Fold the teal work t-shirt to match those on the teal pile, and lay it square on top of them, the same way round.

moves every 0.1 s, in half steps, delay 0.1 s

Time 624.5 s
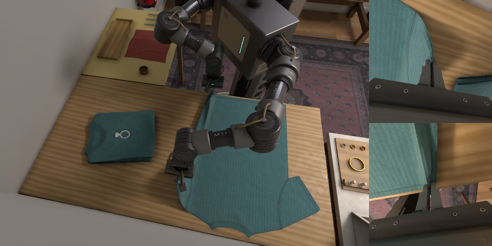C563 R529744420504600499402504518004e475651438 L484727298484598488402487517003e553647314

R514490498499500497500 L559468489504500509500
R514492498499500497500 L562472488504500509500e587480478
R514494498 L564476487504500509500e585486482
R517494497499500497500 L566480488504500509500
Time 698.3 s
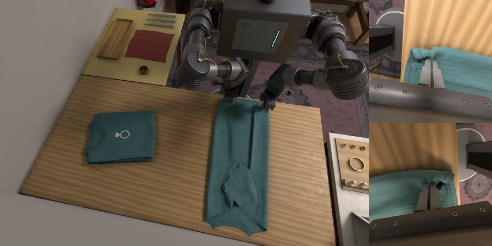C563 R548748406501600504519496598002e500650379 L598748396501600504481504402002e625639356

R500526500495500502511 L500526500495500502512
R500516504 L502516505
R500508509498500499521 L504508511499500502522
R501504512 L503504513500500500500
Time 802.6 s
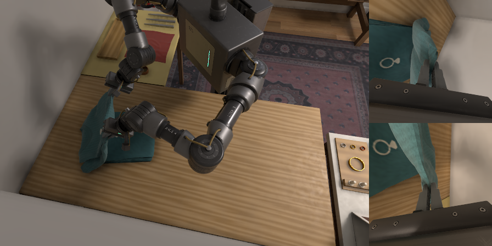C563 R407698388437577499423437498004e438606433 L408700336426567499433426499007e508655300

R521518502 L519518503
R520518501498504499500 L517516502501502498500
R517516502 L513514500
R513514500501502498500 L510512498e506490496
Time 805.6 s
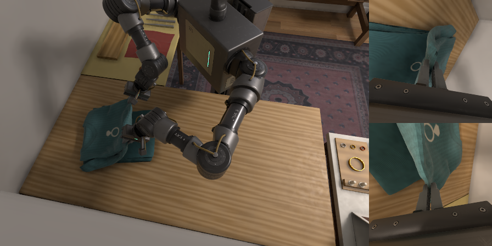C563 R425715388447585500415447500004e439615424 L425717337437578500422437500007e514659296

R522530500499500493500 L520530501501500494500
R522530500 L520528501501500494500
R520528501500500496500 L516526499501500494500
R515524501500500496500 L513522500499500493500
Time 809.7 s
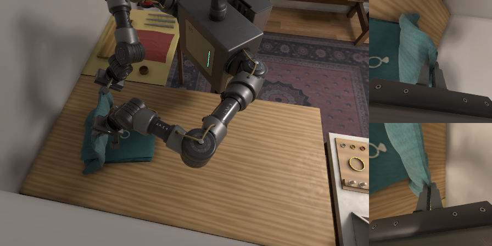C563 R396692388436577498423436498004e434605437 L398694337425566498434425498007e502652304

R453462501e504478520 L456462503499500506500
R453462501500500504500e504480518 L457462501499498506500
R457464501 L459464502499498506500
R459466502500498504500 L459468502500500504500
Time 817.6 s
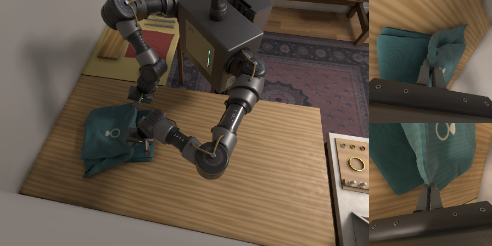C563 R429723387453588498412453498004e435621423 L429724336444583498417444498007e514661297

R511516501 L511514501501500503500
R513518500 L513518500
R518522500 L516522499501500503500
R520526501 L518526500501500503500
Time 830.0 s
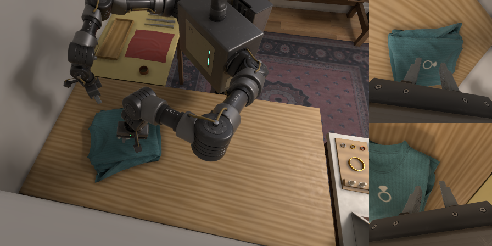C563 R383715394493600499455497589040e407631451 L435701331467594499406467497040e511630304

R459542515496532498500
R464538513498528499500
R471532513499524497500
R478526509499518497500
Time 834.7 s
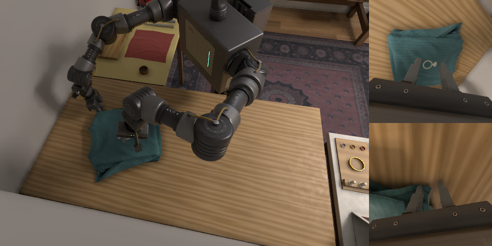C563 R372754400506600495483506598032e402663450 L435701332467594499406467497040e511630304

hold
R500506500500500500495
R501506498
R500506496500500500494
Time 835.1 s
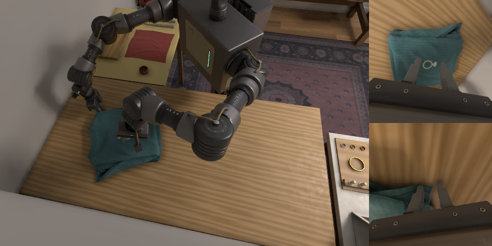C563 R372754400506600494483506598027e402663450 L435701332467594499406467497040e511630304

R501506494
R501506494500500500495
R501506494
R501506494500500500494
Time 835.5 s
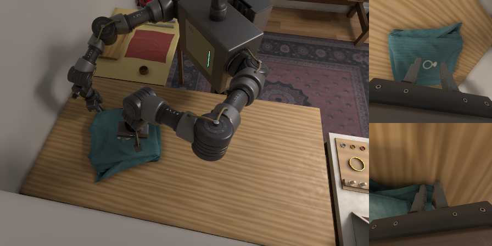C563 R372754399506600494484506598018e403663450 L435701332467594499406467497040e511630304

R502508492
R503508495500500500494
R502506492501500498494
R502506492
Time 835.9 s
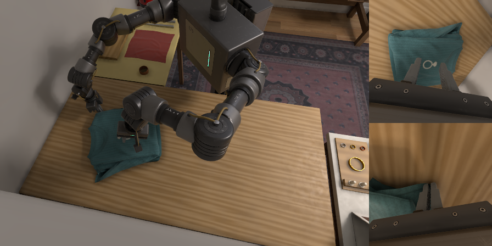C563 R373754397506600494484507598004e403663449 L435701332467594499406467497040e511630304

R503508490
hold
R501506498
hold
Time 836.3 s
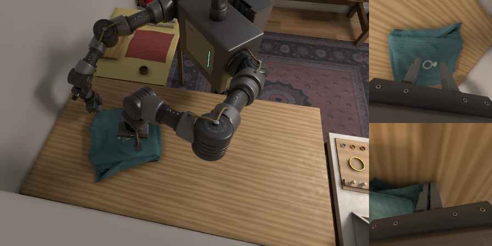C563 R373754396506600495484506598003e404664446 L435701332467594499406467497040e511630304

hold
R498502499
R496500498499500502500
R493496496
R488492496498498504500
R485488495500498504495
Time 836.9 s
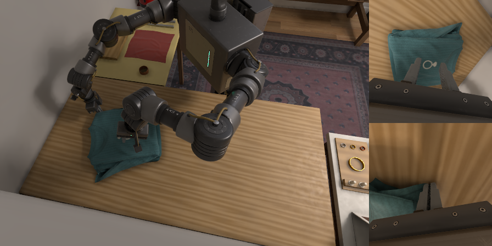C563 R372754396506600494484507598003e404663447 L435701331467594499406467497040e511630304

R484486492499500506500
R483486489
R483486489498500504500
R486486488498500504500
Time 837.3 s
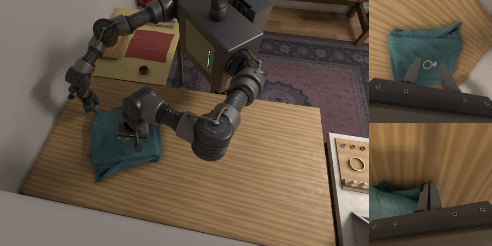C563 R369751395502600494483507598002e405662445 L435701331467594499406467497040e511630304

R487486487
R487486485498500504500
R488486483498500504500
R492488480496500503500
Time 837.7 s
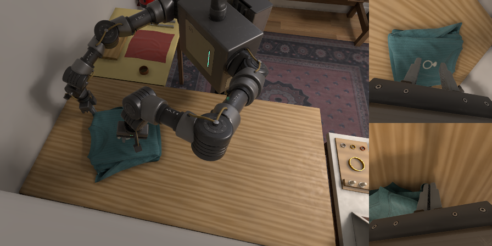C563 R366748392501600493483507598002e407661441 L435701332467594499406467497040e511630304

R495490479496500503500
R496492482
R497494483496502503500
R499498484
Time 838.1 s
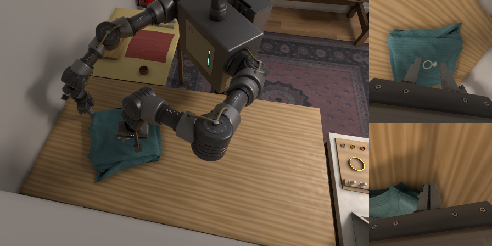C563 R365745388499600491483509598002e409661438 L435701332467594499406467497040e511630304

R498498490
R500500496
hold
hold
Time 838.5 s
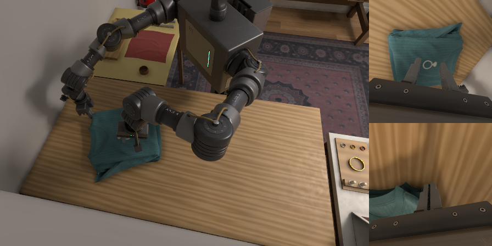C563 R365744386498599489483510598002e410661437 L435701331467594499406467497040e511630304

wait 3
R500502496 L500502500500500500540
R500500491497500501500 L500502500500500500540
R501500485496500500500 L500502500500500500540
R497498483496500500500 L500502500500500500540
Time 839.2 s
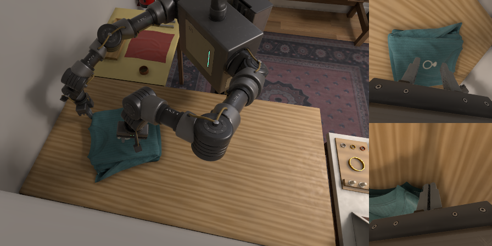C563 R365744385498599489483511598002e411661436 L435701331467594499406467497053e511630304

R498500481496500500500 L500502500500500500538
R499500479496500500500
R501502480496500500500 L502502501
R501502480
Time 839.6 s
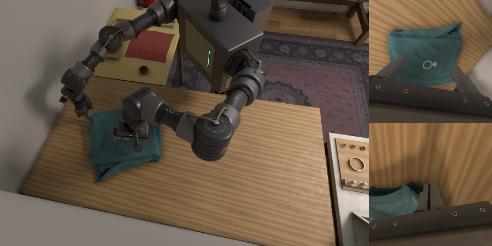C563 R365743382498599486483514598002e412662434 L435701331467594499406467497105e511630304

R499502484497500501500
R500502487496500503500
hold
hold
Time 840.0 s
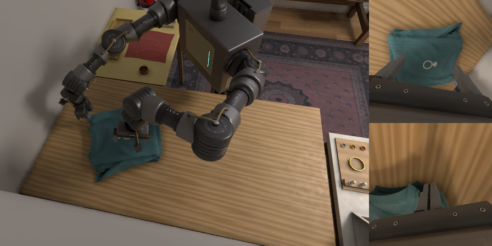C563 R365743378498599484483515597002e414664432 L435701331467594499406467497105e511630304

hold
hold
hold
hold
R498502499
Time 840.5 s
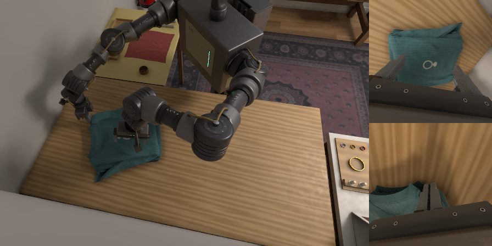C563 R365743378497599483483516597002e414664432 L435701331467594499406467497105e511630304

hold
R499502497
hold
hold
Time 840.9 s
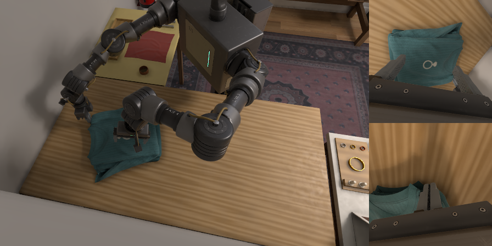C563 R365743378497599483483516597002e414664432 L435701332467594499406467497105e511630304

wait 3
R500502496498500499500
R500502491496500498500
R501502485495500497500
R500500482
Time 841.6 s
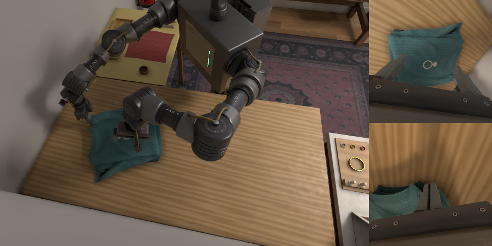C563 R365743377498598482483517597002e415664431 L435701332467594499406467497105e511630304

R501500480496500500500
R501502480496502500500
R500502482 L500502500
R500502487498500499500
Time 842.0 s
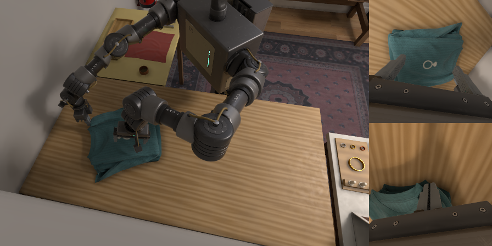C563 R365743373499598479484520597002e417666429 L435701332467594499406467497105e511630304

R500502491
hold
hold
hold
R498502504499500502512
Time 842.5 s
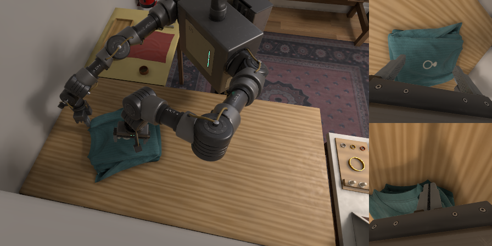C563 R365743372499598479484521597002e418667427 L435701332467594499406467497105e511630304

R499502506
R498500508
R499502506
R497502505498502504500
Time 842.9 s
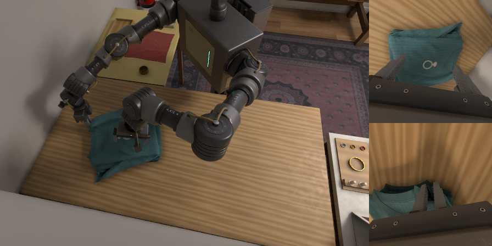C563 R365743373498598479484521596014e417666429 L435701332467594499406467497105e511630304

R494502504499502506500
R488498501501502512500
R482496500502502514500
R478492500503502513500
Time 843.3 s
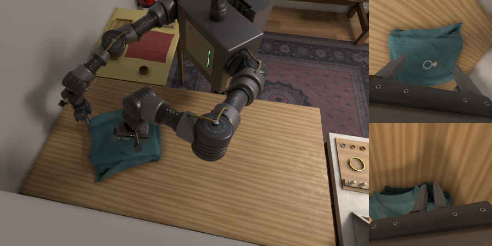C563 R364743373494597478484520597014e415665431 L435701332467594499406467497105e511630304

R476486504504502511500
R482470509507502508500
R488454519509500504516
R503440535512500499500
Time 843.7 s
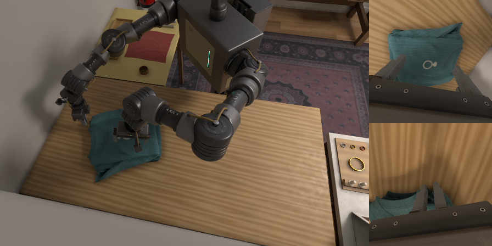C563 R360741374487597480484517597014e415663430 L435701331467594499406467497105e511630304

R516432548514500494536
R530430560514500489500
R543434562513498488540
R549444558510498489500e470418570
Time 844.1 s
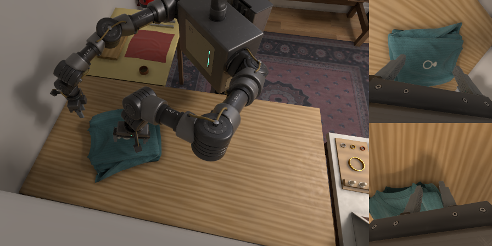C563 R362726382489599490484508598044e412651435 L435701332467594499406467497105e511630304

R551454550510498489500e482430558
R544470538507500490500e490448542
R531482522504500493500e495466529
R517494511
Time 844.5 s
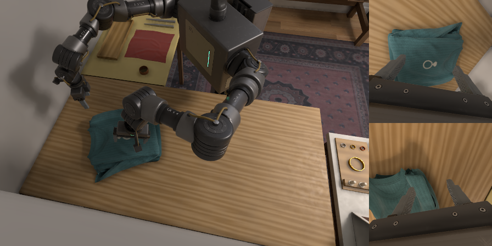C563 R371716392495600495483504599069e407638447 L435701332467594499406467497105e511630304

hold
hold
hold
R503500495498498499466 L499500497497502501460
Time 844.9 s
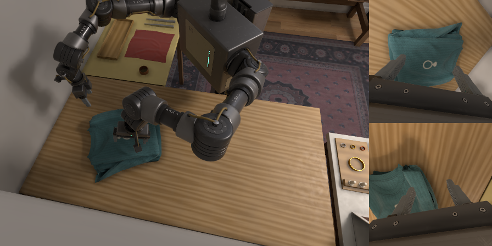C563 R373715394496600496483503599069e407636449 L435701331467594499406467497105e511630304

R503500486495494502500 L497500492497506501460
R504498478492492503500 L496498487496510500460
R504496473491490504500 L496498482495512502500
R505494467490488506500 L495496479492514503500
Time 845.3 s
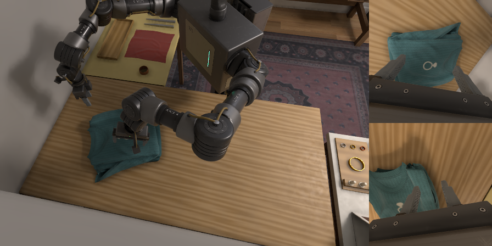C563 R374715391496600492479507598040e406636449 L434700330467594499406467502102e511630304

R506494461489484508500 L494494477490516502460
R508494453487482507500 L490492475490520502460
R507494450487480509500 L487492471488524501500
R507494445486480511500 L487494469487526503500
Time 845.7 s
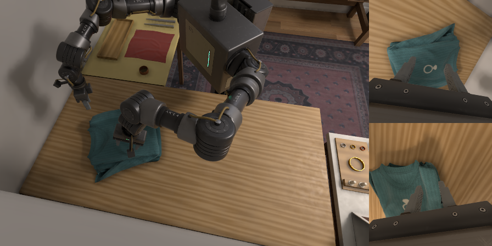C563 R375713382492598484468513594035e407636449 L433699325465594497407466516056e512629304

R508494444487480513500 L487494469487526503500
R509494442487478513500 L487496469486526502500
R509496442487478512500 L487494469486528502500
R508498444489478513500 L485496472485530504500
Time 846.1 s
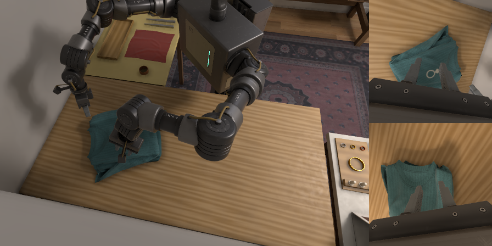C563 R377711371487596474453518587035e408636447 L430697319464593495412468536040e513629303

R506498443489480513500 L485496472485530504500
R509500442488478514500 L485498472486530502500
R508500444490478515500 L485496472486530502500
R508502444491478513500 L482498473486530502500
